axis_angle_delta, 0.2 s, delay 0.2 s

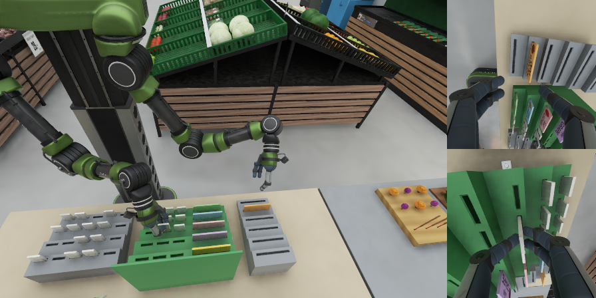R 422 295 975, -2 25 -97, -100 -2 2, 1, tips 0 -9 145, 12 9 147, -12 9 147. L 279 681 1017, 17 -17 -97, 99 5 17, 56, tips 0 37 145, 12 -36 147, -12 -35 146. Base. Camera 763 442 1730, -68 11 -72, 10 99 5

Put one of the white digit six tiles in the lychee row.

right position: 0.1 0.0 -1.7; rotation: 0.03 1.00 0.00 1.3; gripper: 0.0; thumb: 0.0 0.6 -0.2; index: 0.0 -0.9 -0.4; middle: 0.0 -0.8 -0.3
left position: 0.0 0.0 0.0; gripper: 5.6; thumb: 0.0 0.0 0.0; index: 0.0 0.0 0.0; middle: 0.0 0.0 0.0
base: 0.0 0.0 0.0
